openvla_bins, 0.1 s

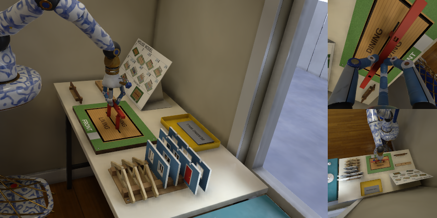R -231 -28 1445, -6 87 49, -89 18 -43, 10, tips 0 -18 147, 6 9 143, -7 9 143. Base. Camera 764, 13 -88 -46

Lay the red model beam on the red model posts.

128 130 129 128 128 128 0 128 128 128 128 128 128 128 128 128 128 128 128
